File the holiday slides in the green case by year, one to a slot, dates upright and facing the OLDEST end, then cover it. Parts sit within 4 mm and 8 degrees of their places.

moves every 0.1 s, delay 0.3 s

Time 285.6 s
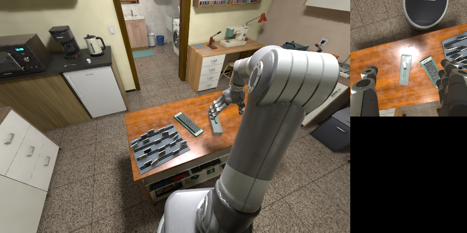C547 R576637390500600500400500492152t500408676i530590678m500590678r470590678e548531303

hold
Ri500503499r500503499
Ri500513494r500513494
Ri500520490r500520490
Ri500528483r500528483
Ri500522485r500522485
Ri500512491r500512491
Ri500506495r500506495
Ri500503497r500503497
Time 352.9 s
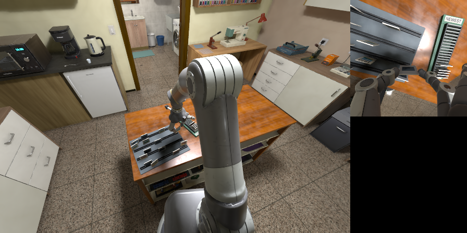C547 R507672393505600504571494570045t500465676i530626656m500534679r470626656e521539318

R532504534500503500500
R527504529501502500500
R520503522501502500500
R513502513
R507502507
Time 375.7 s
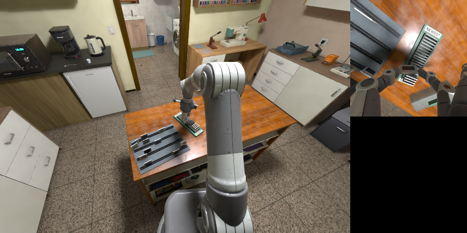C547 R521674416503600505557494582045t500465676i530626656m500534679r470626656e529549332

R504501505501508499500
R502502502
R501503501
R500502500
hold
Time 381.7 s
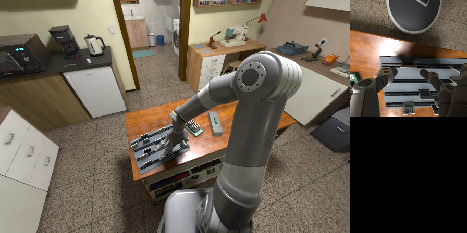C547 R500683357495600497414494450057t500459676i530625656m500539679r470625656e549537315

hold
hold
R500503501
R500506501
R500509501
R500511500
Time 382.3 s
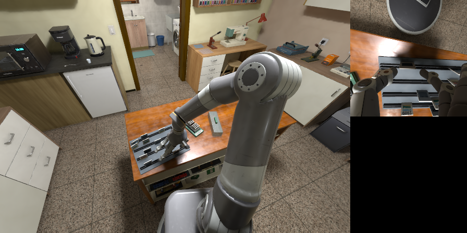C547 R500684357494600497414494450057t500459676i530625656m500539679r470625656e549538316

R500512500500500499500
R500510500
R500507500
R501503500
R501501500
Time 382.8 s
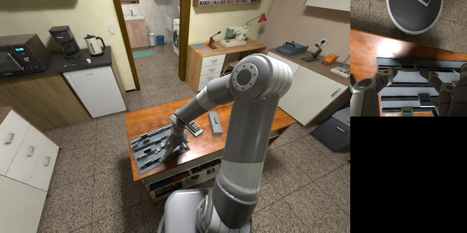C547 R500690357495600497413494450057t500459676i530625656m500539679r470625656e547541321

hold
hold
R500500500t500506500i500501499m500493500r500501499
hold
hold
hold
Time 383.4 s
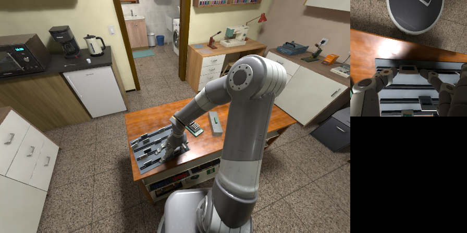C547 R500691357495600497413494450057t500459676i530625656m500539679r470625656e547541322

Rt500504499m500496499
Rt500506499m500495498
Rt500507498m500493497
Rt500507498m500492497
Rt500507498m500491498
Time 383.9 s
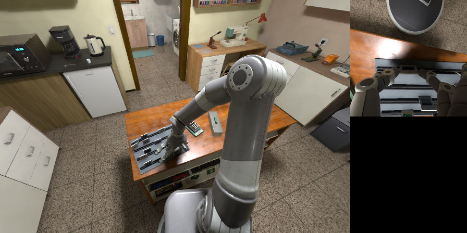C547 R500691357495600497413494450046t500464676i530626656m500534678r470626656e547541322

Rm500489498
hold
hold
R500496500
R500491500
R500481500
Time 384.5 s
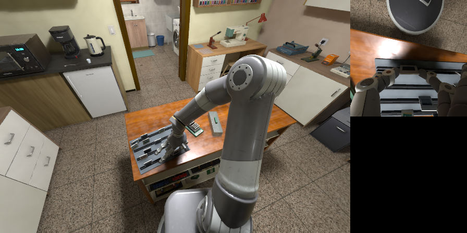C547 R500691357495600497413494450045t500466676i530626656m500534678r470626656e547541322

R500471500
R501467500500501500500
R501469501500503500500
R502478506499507500500
R503488511499513500500
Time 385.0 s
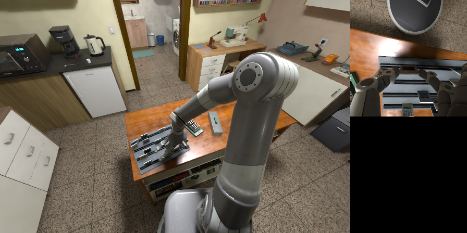C547 R500681357495600497413495450045t500466676i530626656m500534678r470626656e549535312

R506496517500521501500
R508499521500528500500
R509500524500532500500
R509500526500533500500
R510500527500534500500
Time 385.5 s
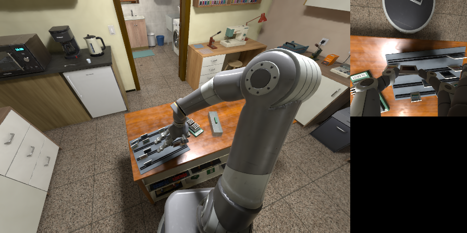C547 R503673363494600499403494475045t500466676i530626656m500534678r470626656e548533309

R510500527500534500500
R510500527501534500500
R510500526501534500500
R509499526500534500500
R509499526500534500500
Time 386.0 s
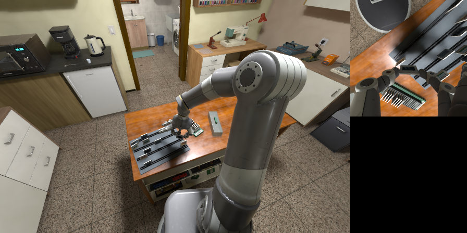C547 R508673378494600502408494540045t500466676i530626656m500534678r470626656e545536314

R510500527501534499500
R510500526500534499500
R509500526500534500500e495508513
R509500527501534500500
R510500527501534500500
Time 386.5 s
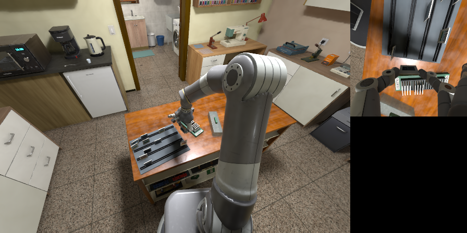C547 R513673393497600505453495588045t500466676i530626656m500534678r470626656e540539320

R509500526501534500500
R509500527501534500500
R509501527500534500500
R510503526500533499500
R509504525501532499500
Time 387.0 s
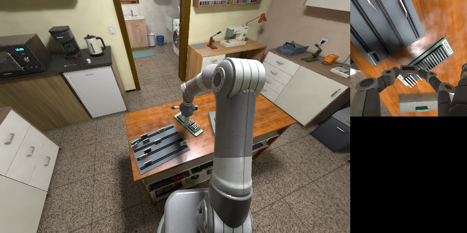C547 R519673408500600506518494598045t500466676i530626656m500534678r470626656e536545328

R507504521501527500500
R506503517501521500500
R504502511501514500500
R502501505500507500500
R501502501
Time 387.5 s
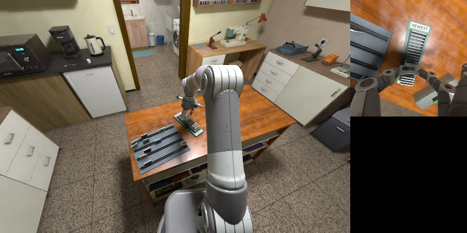C547 R523675421504600504570495571045t500466676i530626656m500534678r470626656e531554336

R501503501
hold
R500501500
hold
hold
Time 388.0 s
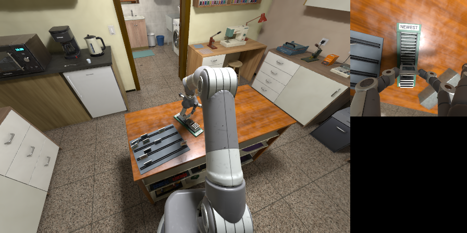C547 R524676423504600503577495564045t500466676i530626656m500534678r470626656e530555337

hold
R499502499501501499500
R499506499503501497500
R498511498504501495500
R497514497504501495500
R498513498503500496500
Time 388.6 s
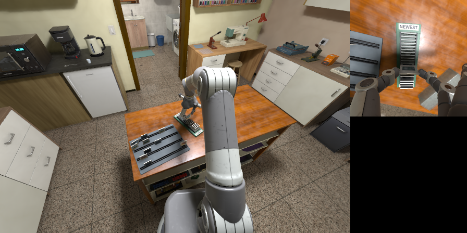C547 R524677423506600506577492563045t500466676i530626656m500534678r470626656e529555337

R499511499
R501508500
R500506500
R499505499
R498504498
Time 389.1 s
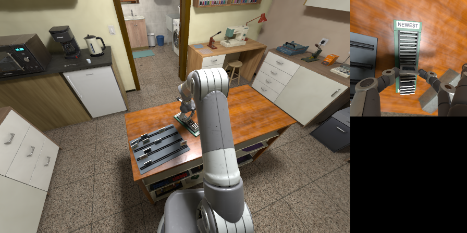C547 R523684423512599510577485562045t500466676i530626656m500534678r470626656e524556337

R499504499499500502500
R501506501498500503500
R503509502496500505500
R504509503495500506500
R503508502496500505500
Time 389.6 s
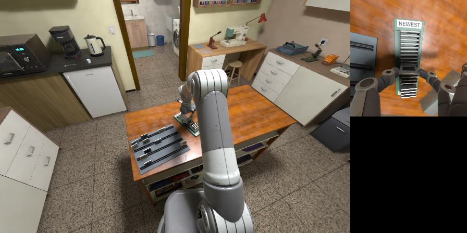C547 R523687423510599508577487562045t500466676i530626656m500534678r470626656e525558339

R501505501
hold
hold
hold
hold
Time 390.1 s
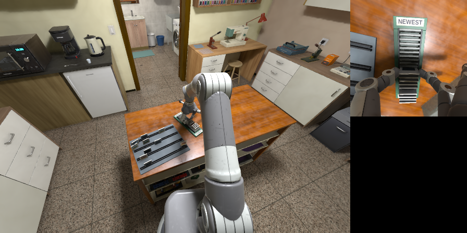C547 R524690423503600503578496563045t500466676i530626656m500534678r470626656e530562343

Rt500499500m500499500
R500499500t500499500
R500497500m500501500
R500493500t500499500m500502500
R500487500t500497500m500503500
R500482500t500496500m500503500
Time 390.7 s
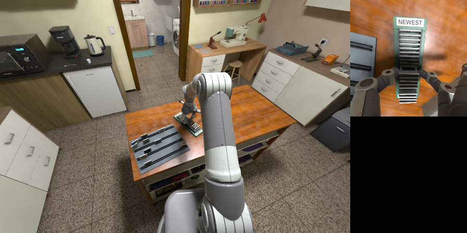C547 R524690423503600503578496563048t500464676i530626656m500535678r470626656e530562342

R497481499500497500500t500496500
R493484497500493500500i500499501r500499501
R486491494500486501500t500498500e504493494
R479497491500478501500e504493494
R473500488501471500500e502493494
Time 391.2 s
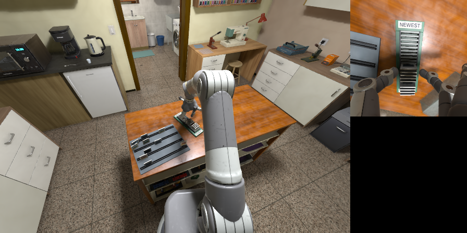C547 R523682423503600503575495566054t500461676i530626656m500538678r470626656e530557339

R468500486501467501500e501493494
R466499485501465501500e501494495
R466500485500464501500e502496496
R466500485500465502500
R466500485500465502500
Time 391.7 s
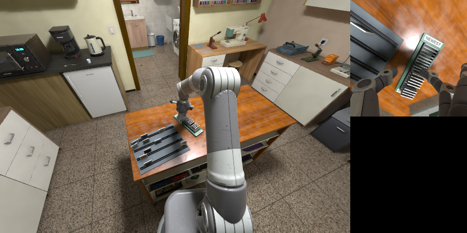C547 R509680417500600505534495594056t500459676i530625656m500539678r470625656e532553335

R466500485500465502500
R466500486499465502500
R466500486499464502500
R466500486499464502500
R466500485499465502500
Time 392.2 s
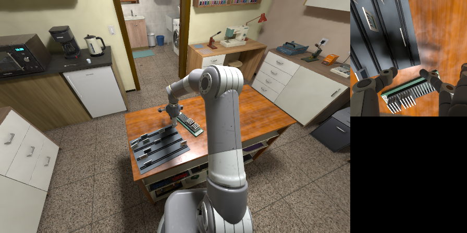C547 R489680408494600504465494594056t500459676i530625656m500539678r470625656e532553336

R465500486499465502500
R465501486499465501500
R465500486499465501500
R466501485499465501500
R466501486499464501500
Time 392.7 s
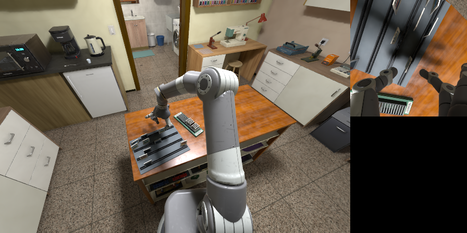C547 R470680400491599496413494550056t500459676i530625656m500539678r470625656e529558339

R466503486498465501500
R466505486498467500500
R471506488499471500500
R477505491499477500500
R486504494499485500500
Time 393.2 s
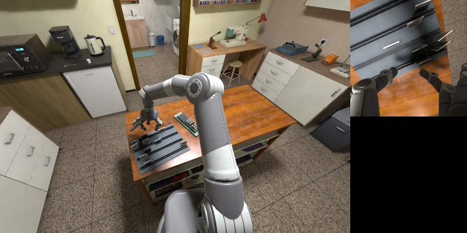C547 R451681392495599488402493483056t500459676i530625656m500539678r470625656e519566344

R492503497500492500500
R497502499
hold
R501501500
hold
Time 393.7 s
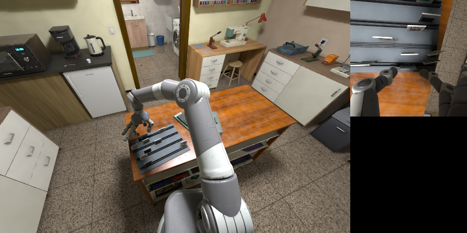C547 R442684388500599486412493453056t500459676i530625656m500539678r470625656e513571345

R500500500
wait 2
R501502500
R501505500
R501509500500499500500e503507505
R501512500e503508505
